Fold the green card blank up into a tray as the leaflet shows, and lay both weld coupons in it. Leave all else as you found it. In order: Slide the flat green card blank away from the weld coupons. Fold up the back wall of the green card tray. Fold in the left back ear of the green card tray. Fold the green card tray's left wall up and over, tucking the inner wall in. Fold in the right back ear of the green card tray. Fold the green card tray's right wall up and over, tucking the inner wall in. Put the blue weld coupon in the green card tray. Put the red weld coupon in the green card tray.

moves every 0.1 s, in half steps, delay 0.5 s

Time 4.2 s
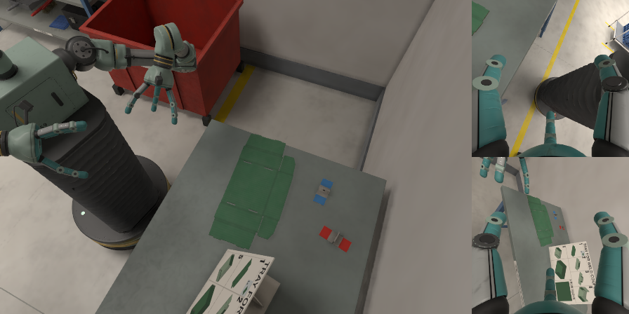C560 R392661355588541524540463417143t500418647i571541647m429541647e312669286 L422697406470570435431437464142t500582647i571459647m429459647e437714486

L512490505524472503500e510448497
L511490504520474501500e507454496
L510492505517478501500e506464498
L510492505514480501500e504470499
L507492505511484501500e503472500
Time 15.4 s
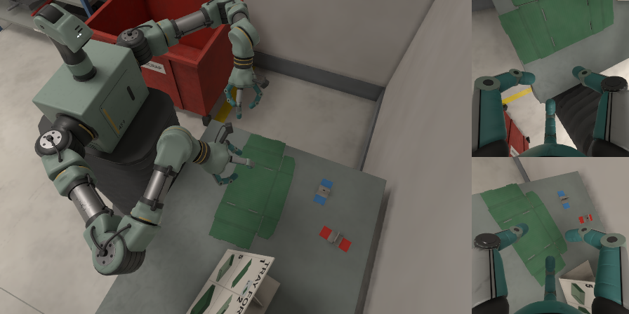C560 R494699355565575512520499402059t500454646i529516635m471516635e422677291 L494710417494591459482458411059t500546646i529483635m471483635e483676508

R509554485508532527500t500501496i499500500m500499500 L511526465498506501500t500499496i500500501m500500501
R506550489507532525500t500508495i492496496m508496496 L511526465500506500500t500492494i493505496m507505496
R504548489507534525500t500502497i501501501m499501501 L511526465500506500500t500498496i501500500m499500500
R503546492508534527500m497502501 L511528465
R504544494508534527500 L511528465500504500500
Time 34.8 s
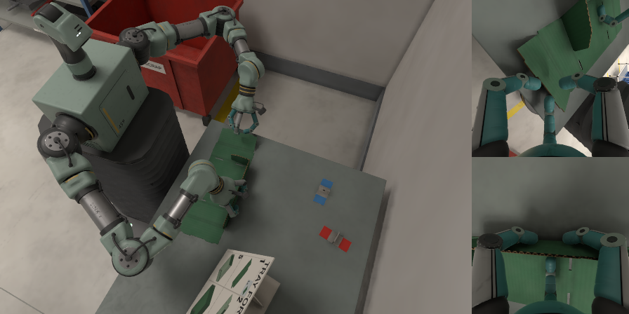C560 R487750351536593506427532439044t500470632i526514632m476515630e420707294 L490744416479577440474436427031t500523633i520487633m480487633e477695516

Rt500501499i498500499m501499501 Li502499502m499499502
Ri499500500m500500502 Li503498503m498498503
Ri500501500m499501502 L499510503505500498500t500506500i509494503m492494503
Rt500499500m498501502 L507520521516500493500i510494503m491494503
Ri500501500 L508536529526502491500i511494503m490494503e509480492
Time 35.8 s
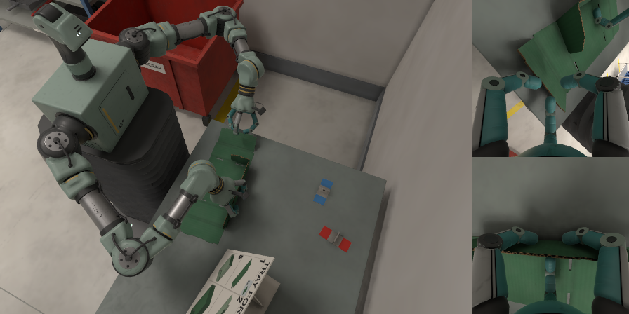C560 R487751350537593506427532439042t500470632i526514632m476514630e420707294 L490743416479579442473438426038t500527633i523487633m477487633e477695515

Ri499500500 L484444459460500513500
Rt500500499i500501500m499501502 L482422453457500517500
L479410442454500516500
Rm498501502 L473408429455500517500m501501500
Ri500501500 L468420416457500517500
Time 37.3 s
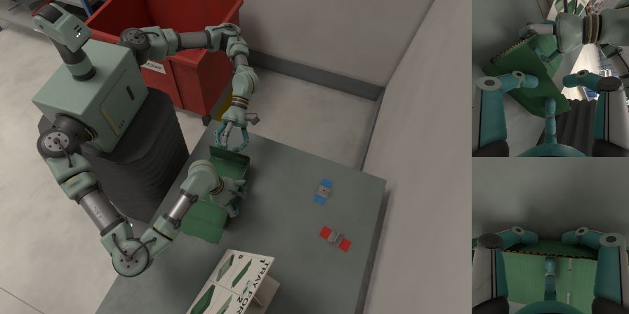C560 R487751350536593506427532439042t500470632i525514632m476513630e420707294 L479726385469545416484411458042t500529633i525485632m475485633e482705503

Rt500501500i499500500m499501502 L497530499530500489500
Ri498500499m500500501 L496516495542500486500
Rt500502499i497499499 L496514495549500483500
Ri498500499 L496516495551500482500
Rt500501500i499500500m499501502 L497516497550500480500t500496500e542430436
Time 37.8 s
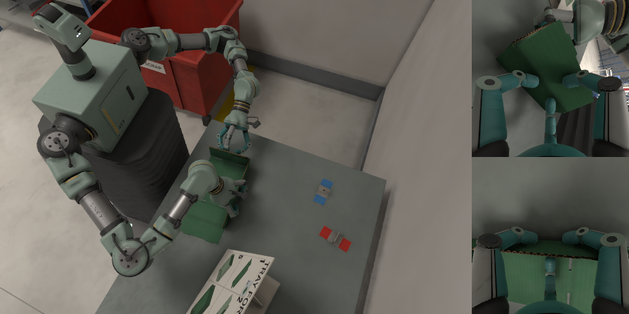C560 R487751350536593506427532439043t500470632i526514632m476514630e420707294 L481737391470546417484411457042t500529632i526486632m475485632e478710507

Ri500501500 L498516496550500480500
Rt500499500 L498516495550500480500t500496500
Rm498501503 L498520495551498482500
L497522493551498482500
Rt500501500i499500500m499501502 L498524495551498482500t500497500
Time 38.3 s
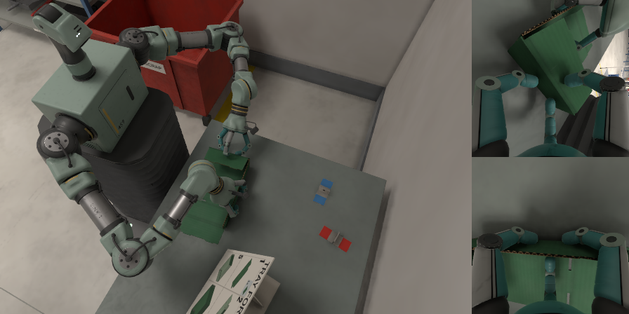C560 R487751350537593506427532439042t500470632i525513632m476513630e420707294 L481741391475569432476427436045t500532633i526486632m475485633e484701500

Rt500502499i498500499m500501501 L498524496548500481500
L499524498548500481500
Ri498500500 L499524498548500481500t500497500
L497518499539500485500
L498510501524500490500
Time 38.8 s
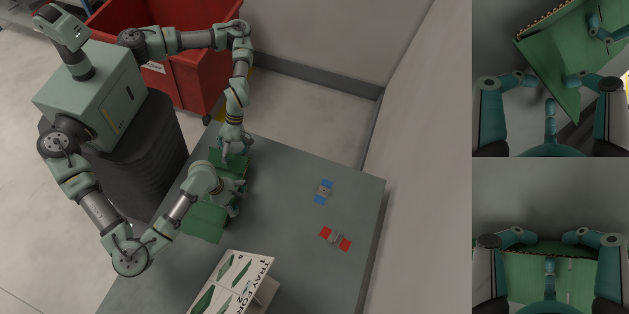C560 R487751350537593506427532439043t500469632i526514632m476513630e420707294 L481745390484589457469454417043t500530633i526486632m475485633e492688484

Rt500501500i499501500m500501502 Lt500499500
hold
Lt500500501
Ri500501500m499502502 Lt500499500i499500500m501501500
L500498500t500500499i496502500m504503500
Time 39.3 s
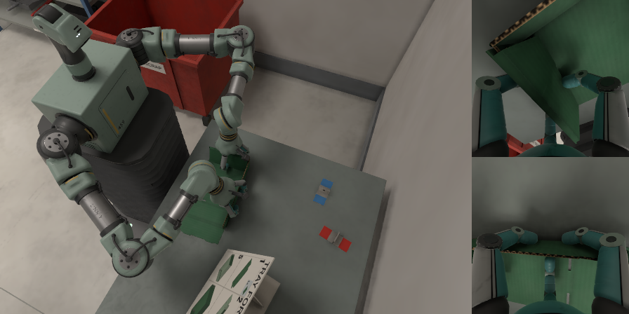C560 R487751350537593506427532439042t500470632i525513632m476513630e420707294 L481751390497600493466493406042t500528633i526486632m475485633e494678462

Rt500499500 L500496500498500501500t500500499
Ri500501500 L500496500496500502500i496502500m504503500
Rm498502502 Li496502500m505502500
Rt500501500m499502502 L499496503t500499500i496502500m500500499
Rt500502500i498500500m500501502 L499496503498500501500i496503500m499500500
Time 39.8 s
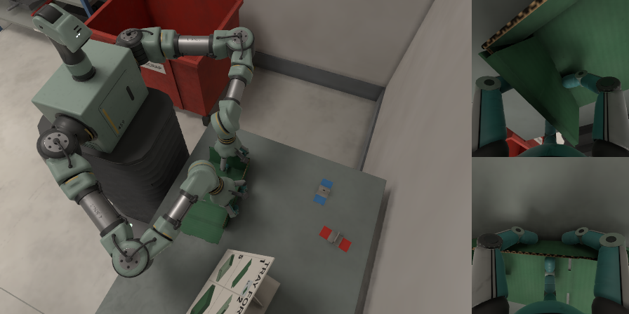C560 R487751350537593506428533439042t500470632i525514632m476513630e420707294 L481752390500600497466497406042t500528633i525486632m475485633e494676459

Rt500502499i498500499m501501501 Li496503500
L499496503498500501500i495503499m499500500
Rm500501502 L499496503498500501500t500502500
Ri500501500 Li495504499
Rt500500501m499502502 L499496503498500501500i495504499
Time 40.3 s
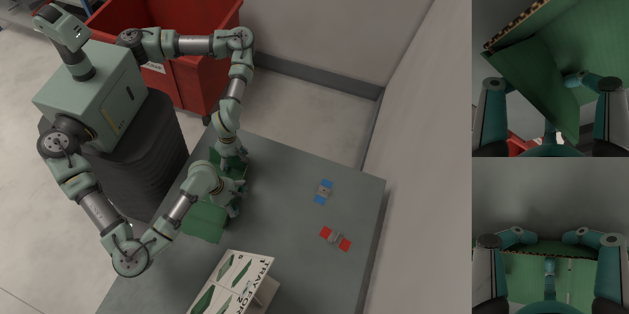C560 R487751350537593506427533439043t500469632i526514632m476513630e420707294 L481751390499600496466496406036t500530633i520488633m479488633e494677460

L499496503498500501500
Li495504499
Ri500501501 L500496500498500501500i495504499
Rm498502502 L500496500498500501500i494505499
Rt500500499 L500496500496500502500i494505498
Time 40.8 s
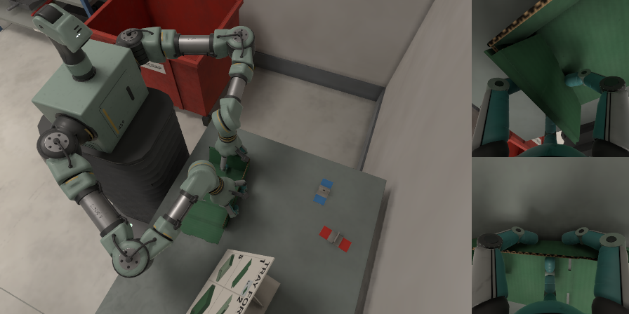C560 R487751350537593506427532439042t500470632i525514632m476513630e420707294 L481751391498600495466495406036t500533634i517489634m478487633e494677461

Ri500501500 Li494506498
L499498503i493506498
hold
L499496503498500501500i493507497
L498496501i493507497
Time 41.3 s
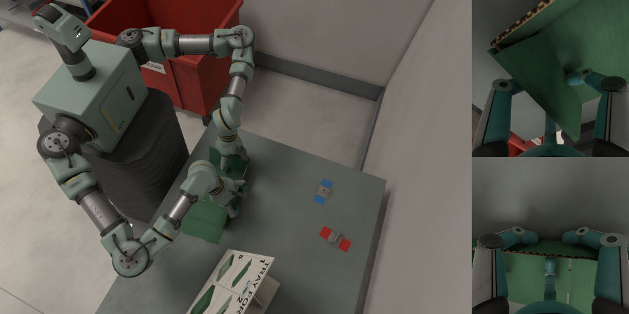C560 R487751350537593506427533439043t500470633i526514633m476513630e420707294 L481751391498600494466493406035t500535635i513490635m478487633e494677462

Rt500501500i499500499m500501502 Lt500490496i490509490m509505495
Rt500502500i497499499m501500502 Lt500483492i483513482m516509489
Rt500502499m501500501 Lt500479489i479516476m520512485
Rm500501502 Li483515481m514508490
Rt500500499i499500500m499501502 Lt500484490i486515485m511507493
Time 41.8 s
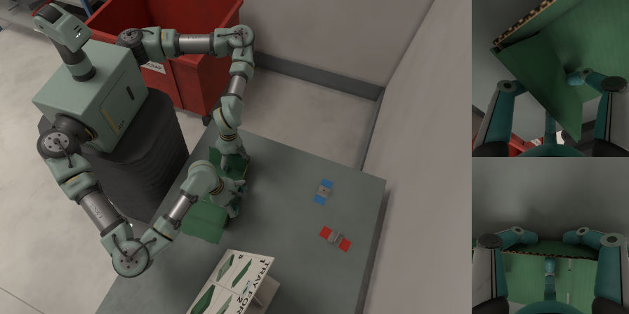C560 R487751350537593506427533439043t500470632i526515632m475513630e420707294 L481751391497600492466492406033t500536635i509491636m478487633e494677463

Rt500499500 Li487514486
Ri500501500 Lt500484491i484515486m515508491
Rm498501503 Lt500485493i483515487m516508491
hold
Rt500501500i498499499m499500502 Lt500490496i482514483m519508487
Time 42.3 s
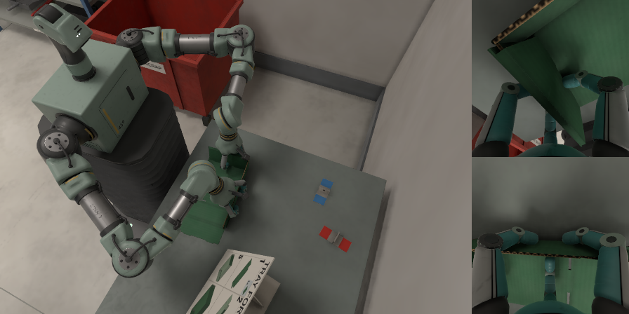C560 R487750350536593506427532439042t500471632i526514632m476513630e420707294 L481751391497600493466492406016t500527632i501494629m488493627e494678463

Ri497499499m500500502 Lt500488494i482514480m520509485
hold
Ri498500500m499500502 L497492493t500487492m521509484
Ri499500500 L498492495496500500500t500487492
Rm498500502 L498490495i482515479
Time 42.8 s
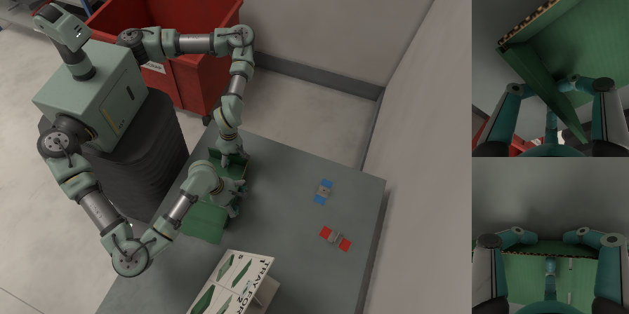C560 R487750350536593506428532439043t500470632i526515633m476514630e420707294 L481751392497600493466492406007t500518630i498496631m488496630e494678464

Rt500499500i500501500m498501502 L500492496494500501500t500487491m521510483
Lt500486491
hold
Rm497501502
Rt500501500i498500499m499500502 Lt500486490
Rt500502500i497499499
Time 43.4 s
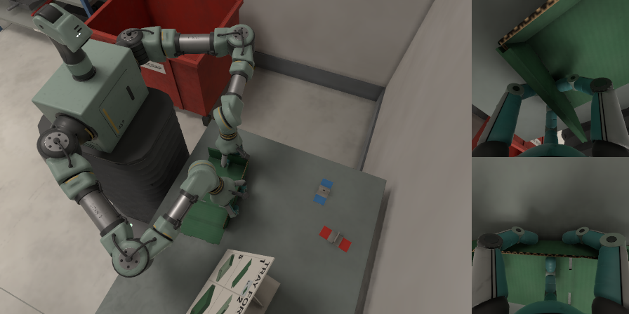C560 R487750350536593506428532439042t500470632i526514632m477514630e420707294 L481751392497600492466491407007t500517632i498496632m488496632e494678464

Rm500499501
Rm499500502 Lt500489493i486512484m517508487
Ri499500500 L498498495502500499500t500496498i495505496m506503497
Rt500499500m498500502 L497500493505500498500t500501500i501500500m499500500
Ri500501500m498501502 Lt500502500i502499500m498499500
Lt500504499i502499499m497499499
L499498498498498501500t500505499i503499499m497499499
Rt500501500i498500500m499500502 L501494502496498502500t500509501i518494499m493497500
Rt500502499i497500499 L501488502493498503500t500505500i523491498m492496500
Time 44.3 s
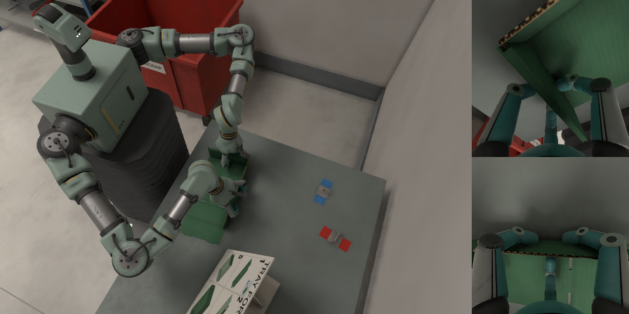C560 R487750350536593506428532439042t500471632i526514632m477514630e420707294 L481751391497600491466490407007t500517633i498495633m488495632e494678464

Rm500500501 L501478502490500502500t500500501i523494498
Rt500501499i498500499m499500501 L501456502488500503500t500497500i509499500m498498500
Ri499501500m499501502 L499436503485500505500i501502501m501499500
Ri500501500m498501502 L501418502482500508500
Rt500499500 L497420499476500510500
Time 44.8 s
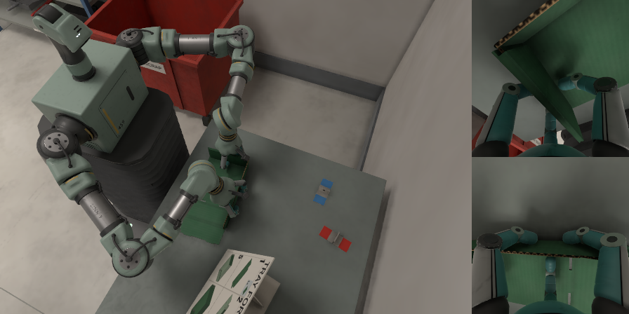C560 R487750350537593506428532439043t500470633i526514632m476514630e420707294 L481751391497600492466492406017t500523632i504491633m484492632e494677463

L493442484472500510500
L488472473470500511500
Rt500501500i499500500m499500502 L491502474470500511500
R498510501t500502500i497500499m500500502 L494518485474500511500
R497498499 L498532496484500507500
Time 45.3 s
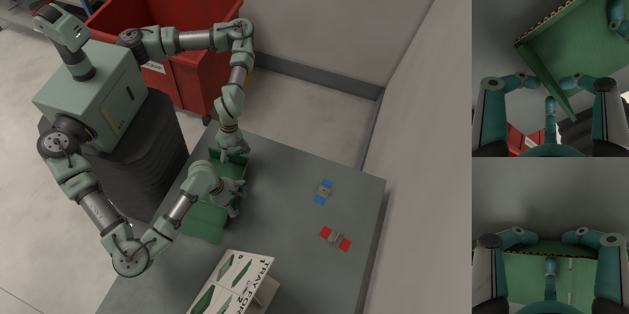C560 R487751350536593506428532439042t500470632i526514632m476514630e420707294 L481741391494598483466482408032t500523633i521488632m480488632e494675470

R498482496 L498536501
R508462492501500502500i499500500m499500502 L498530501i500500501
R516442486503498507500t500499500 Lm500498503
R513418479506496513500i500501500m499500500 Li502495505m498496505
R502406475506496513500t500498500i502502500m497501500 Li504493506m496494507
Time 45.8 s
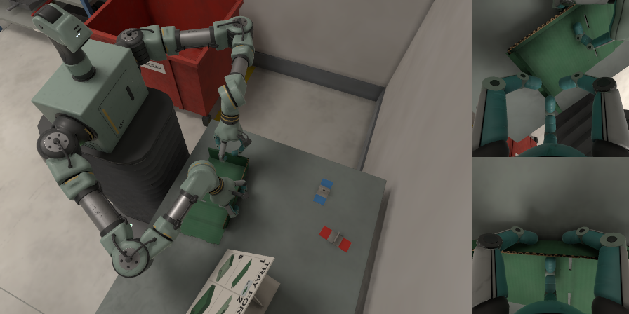C560 R487750350537593506428532439042t500470632i526514632m476514630e420707294 L480735386487592463469461413031t500523633i521488632m480488632e493680478

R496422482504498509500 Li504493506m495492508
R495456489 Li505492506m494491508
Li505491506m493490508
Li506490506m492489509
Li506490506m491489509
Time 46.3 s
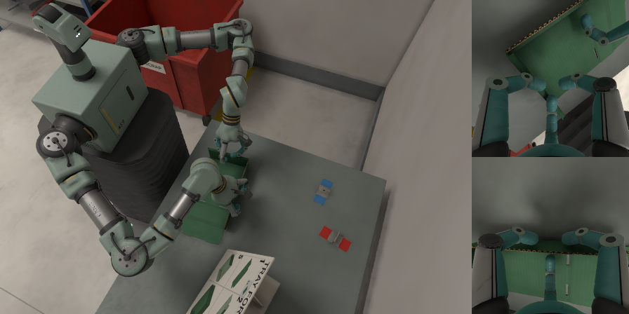C560 R488743348533594507427530439042t500470632i525514632m476514632e422701294 L480738386486591460469458415023t500523633i517493629m484493628e493683479

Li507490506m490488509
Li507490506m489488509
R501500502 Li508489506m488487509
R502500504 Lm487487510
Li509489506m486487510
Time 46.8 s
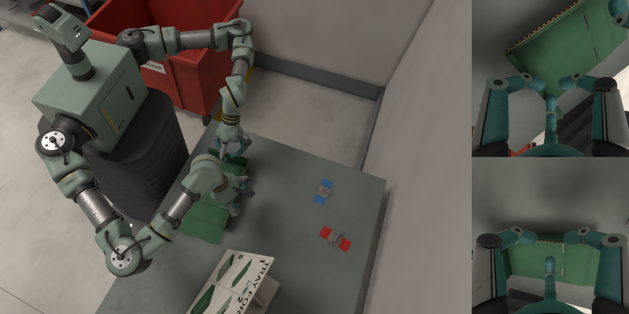C560 R488733346529595509426528439046t500469632i527516632m473515632e423694292 L480737386486591460468458415024t500523633i517491631m484492629e493683479

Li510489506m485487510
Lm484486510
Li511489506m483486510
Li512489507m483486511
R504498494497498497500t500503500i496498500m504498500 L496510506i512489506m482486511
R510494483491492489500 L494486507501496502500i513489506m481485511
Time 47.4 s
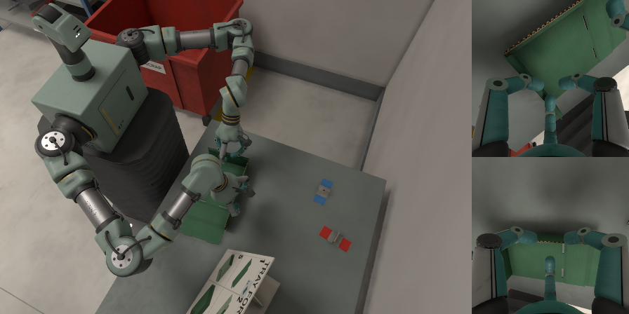C560 R488733346529595509426529439047t500469632i527516632m473515632e423694293 L480737385486591460468458415025t500523633i517489632m484490630e493683479

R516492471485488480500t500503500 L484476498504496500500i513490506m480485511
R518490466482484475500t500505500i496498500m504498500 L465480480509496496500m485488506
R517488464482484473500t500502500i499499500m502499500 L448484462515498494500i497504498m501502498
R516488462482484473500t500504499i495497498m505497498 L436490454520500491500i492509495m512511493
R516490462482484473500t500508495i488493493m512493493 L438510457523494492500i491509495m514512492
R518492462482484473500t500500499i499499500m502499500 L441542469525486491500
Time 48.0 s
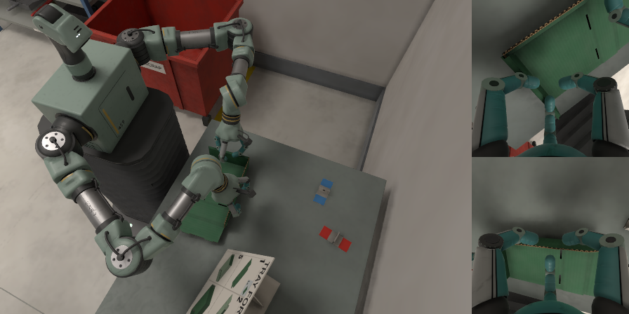C560 R489733344532594507429529436041t500472632i524514632m476514632e422694292 L480736386486591461470458414040t500523633i525482636m474483638e493682479

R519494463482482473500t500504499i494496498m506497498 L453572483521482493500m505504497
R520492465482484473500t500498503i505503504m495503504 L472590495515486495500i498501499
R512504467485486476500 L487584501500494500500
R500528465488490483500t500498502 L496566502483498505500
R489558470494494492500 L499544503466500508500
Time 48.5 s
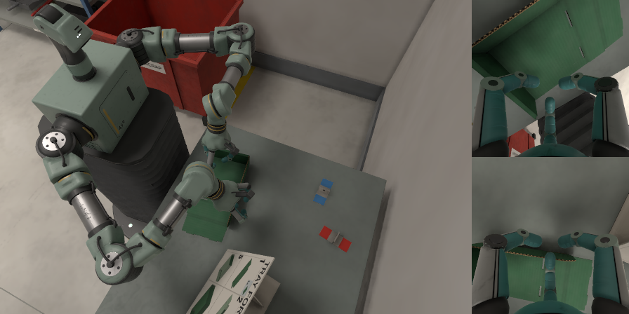C560 R494731337548588501441532426028t500477631i518511630m481510630e417693288 L470734379490595471469469410037t500523633i523486634m475485636e494676464

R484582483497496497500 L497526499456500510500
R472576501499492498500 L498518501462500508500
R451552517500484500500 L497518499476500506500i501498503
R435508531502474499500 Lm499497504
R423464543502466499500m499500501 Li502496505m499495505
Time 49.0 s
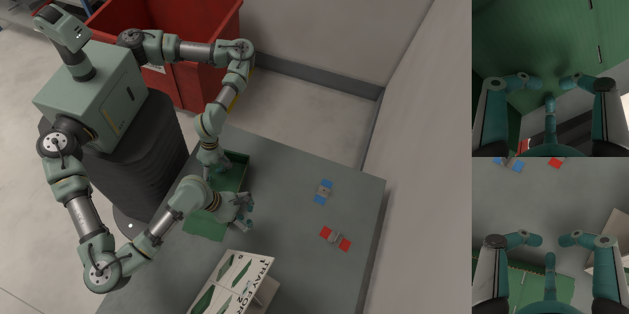C560 R497733328563577497457532416029t500477632i519511632m481511632e409697284 L465751376493596474477474406030t500523633i520489632m480489633e493684455

R432448558500462500500 Li503495505
R446460576500458500500m499500501 Li503495506m498494506
R472482586500456500500m499500500 Li503494506m498493506
R498496590500454500500 L497518497m497493507
R524498581500454500500 Li504493507m497492507
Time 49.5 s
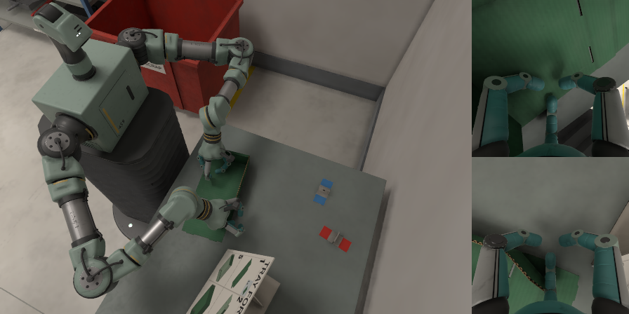C560 R488744330564577503466532411030t500477633i520512632m481511632e400704281 L465752376490589456478455413027t500523633i518491629m481492629e493694468

R549498568501454502500 Li505493507m496492507
R555498546501458502500m500499500 Lm496492507
R546498526502468499500m500499500 Lm495491507
R515498504502488499500 Li506493507
R475498489502512499500
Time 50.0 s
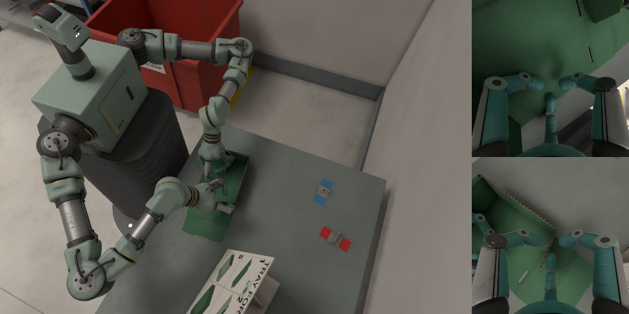C560 R480738347560577523496531405031t500477633i520512632m480512633e398701280 L465751376490589456478455413027t500523633i518490630m482491630e493694468

R448498475500528504500m501499500 Li507492507m494490507
R436500463499530513500m502500500
R438502453500524524500 Li508492507m494490507
R442504442500518535500 Lm493490507
R444504437501514541500 Li509492507m493489507
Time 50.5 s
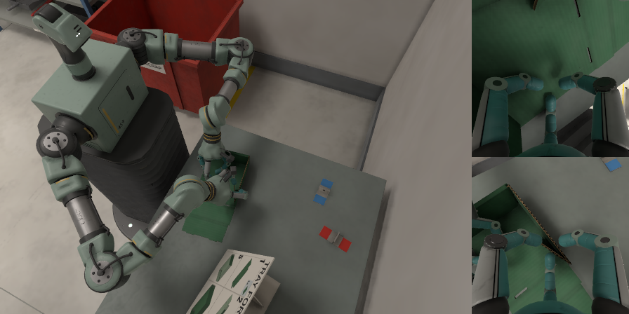C560 R488738355553577536517532407031t500477633i520512632m479511633e408701284 L465751376490589456478455413027t500523633i518490631m482490631e493694468

R447502434501510543500 Lm492489507
R447502434501510543500 Li510492507
R447504434501510543500
R447512434497510543500 Li511492507m491489508
R451524432493510540500
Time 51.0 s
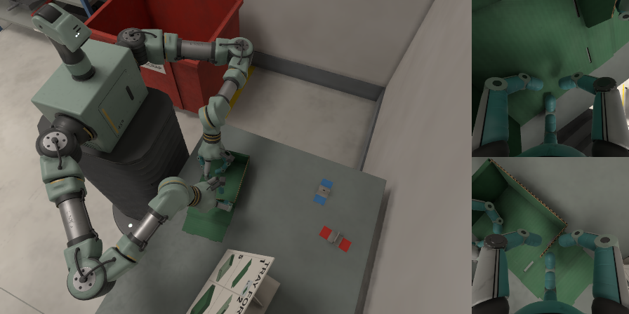C560 R475739345547584526496532405030t500477633i520512632m480511633e400698280 L465751376490589456478455413027t500523633i518489632m482490632e493694468

R454538430487512534500 Lm490489508
R456550430483512531500 Li512492508
R465544441484510522500 Lm489489508
R478528466489506514500
R492510486 Li513492508m488488508
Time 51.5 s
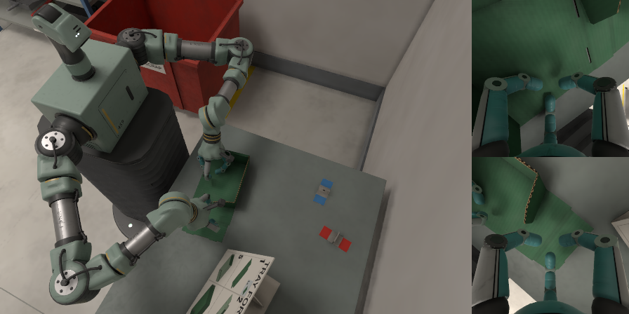C560 R463740331521595524479528406030t500477633i520512632m481511633e394691277 L465751376490589456478455413028t500523633i518488632m482489632e493694468

hold
Li514492508
Lm487488508
R506506504500498500500
R515518509500496500500 Li515493508
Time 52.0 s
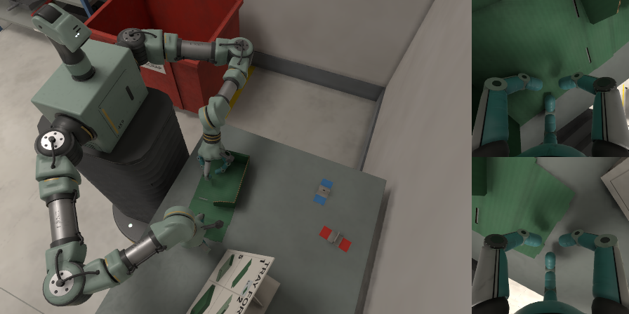C560 R456749318505599513468514406030t500477633i520512632m481511633e392689276 L465751376490589456478455413028t500523633i518488632m482489632e493694468

R518524512500494500500 Lm486488508
R514520511 Li516493508
R508512509502498499500
R505504511505500498500 Lm485488509
R502500510515500495500m499500500
R501498506527500492500 Li516492508m484488509
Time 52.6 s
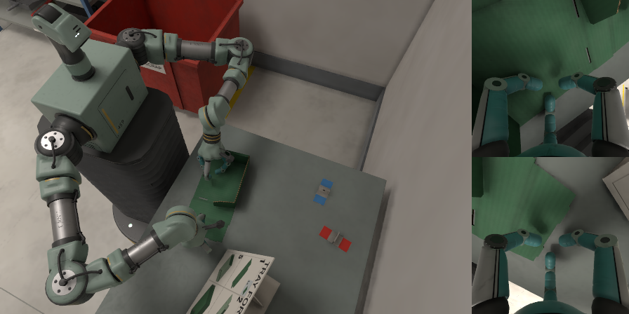C560 R457751319504599513469514406030t500477633i520512632m481511633e393690276 L464751376490589456478455413028t500523633i518488632m482489632e493694468

R499496503538500488500
R498494501544500485500 Li516492507
R498492501546500484500i501499501 Li515491507m483488509
R499488503544500485500i501498501
R502482504540500487500m498498501
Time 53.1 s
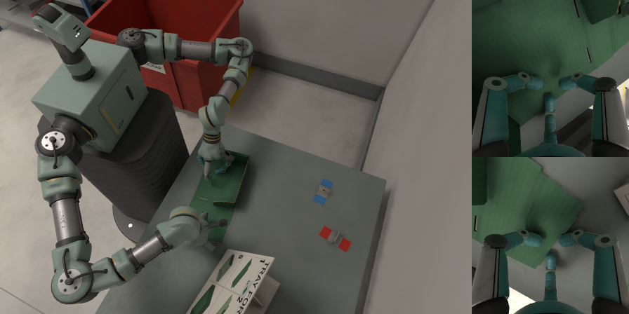C560 R458753321505598518471518406030t500477633i520512632m481512632e395692277 L465751376490589456478455413028t500523633i520489633m482489632e493694468

R503476507535500489500 Lm482488509
R504470514529500492500i500497500
R506468519521500493500i500496500m498497501
R507468525515500495500i501496500m498496501 Li513491507m481489509
R509468531i501495500
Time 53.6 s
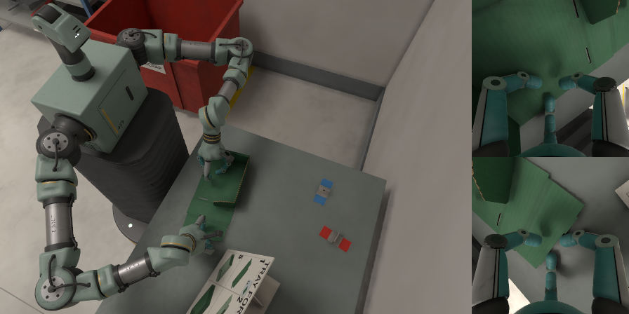C560 R458751321514588546474548416031t500477633i520513633m481513632e384696275 L465751376490589456478455413030t500523633i521489633m482488632e493694468

R507476530m498496501
R506486524i501496501m498496501 Lm481490509
Lm480490509
Rm498499502 Li512491506
Rm498500503
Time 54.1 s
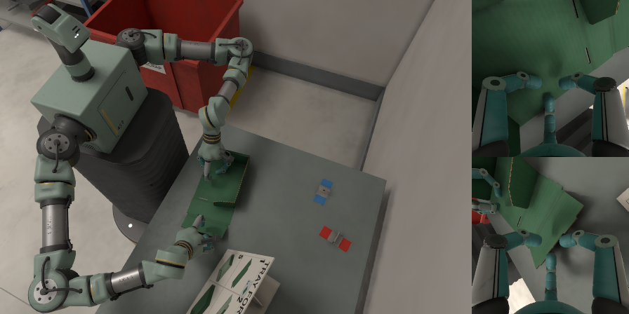C560 R459745323519577560477563426031t500477633i520513632m480513632e379698274 L465751375490590457478455413030t500523633i521488633m481488632e493694468

Ri502501502m498501503 Li511491506
R497508499495498502500t500493500i508505503m492506503 Lm480490509
R492520482483498505500i510506503m491507503
R490534472475500509500i511506503m490507503 Lm479490509
R490548478471500508500i509505502m491504502 Li510491506
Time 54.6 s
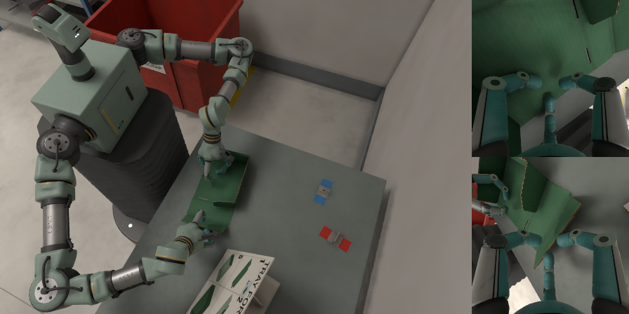C560 R460742325519577561477564427029t500477633i519509631m480509631e380697274 L465751376490589456478455413030t500523633i521489633m481488632e493694468

R498542496479500507500
R504526520495500502500i499501499m501500499
R511496535514500496500i496499499m504498499 Li509490506
R511470541530500489500
R514444542540500487500i496498499m503499499 Lm482489509
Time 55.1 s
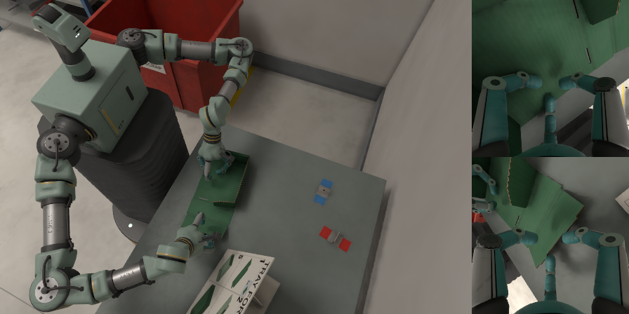C560 R459746322517583554475556421046t500470633i528515634m473516634e380696274 L465751376490589456478455413030t500523633i521489633m480489632e493694468

R513424545544500485500i498499499m502499499 Li508490506
R518412556546500484500m502499499 Lm482488509
R522408569546500484500
R526418585545500487500
R530434594541500489500i499499500 Lm483489510
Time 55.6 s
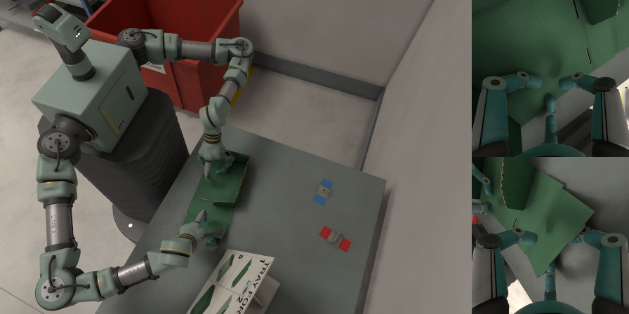C560 R460749326517582555476557422047t500470633i528516633m473516633e382698275 L465751376490589456478455413031t500523633i521489633m479489632e493694468

R530456598531500491500i499498500m501498500 Li507490505m483489509
R530478598
R523504573507500497500 Lm484489509
R508528527i500499500m499500500
R495546483i501500500 Li506491505
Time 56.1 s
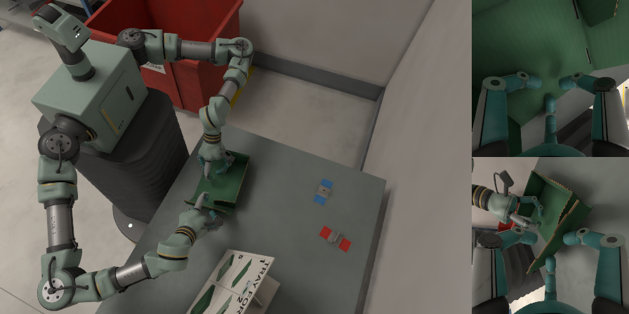C560 R464729340525556579483583447044t500470633i526516633m475516633e382702275 L465751375490589456478455413031t500523633i521488633m479488633e493694468

R486560458
R487562460498500501500m499502501 Lm485489509
R490560476495500502500i502502501m498503501 Li505491505
R496548491485500505500t500501500i502502501m498503501
R498532501471500508500i501501500m499501500
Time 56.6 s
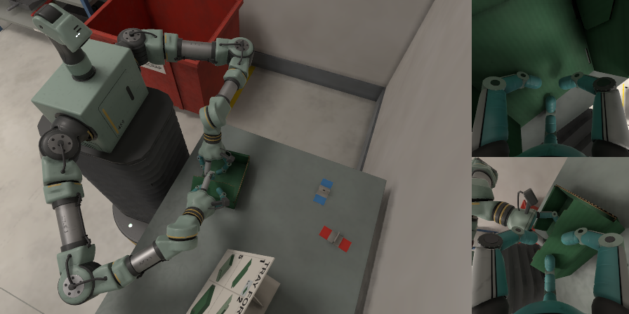C560 R469728355526546585487589456041t500470633i524513632m475513632e389708279 L465750376490589456478455414031t500523633i521488633m479489633e493694468

R502518504458500514500i500501500
R501514506453500516500 Li504491504m486489509
R501514506451500517500
R500516504451500517500t500504500
R501522506449500518500t500504501
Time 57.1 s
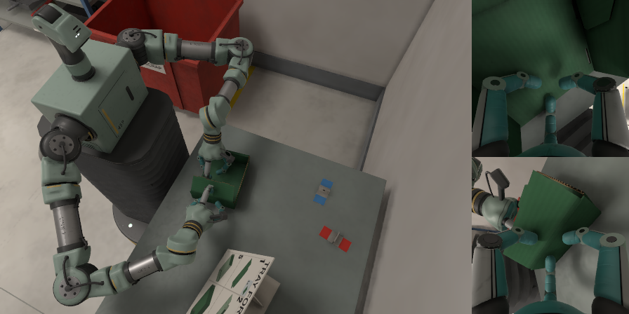C560 R467739349526549583485587453045t500470632i526514632m474515632e385711279 L465750375490589456478455413031t500523633i521488633m479488633e493694468

R501528508447502519500t500505502 Li503491504m486489509
R502536510447502519500 Lt500502500m487488509
R502544510445502520500t500505505 Lt500503500i502490504
R501552508445500520500t500505507 Lt500504501i502489504
R501560506444502522500t500503510 Lt500506501i501488504m486486510
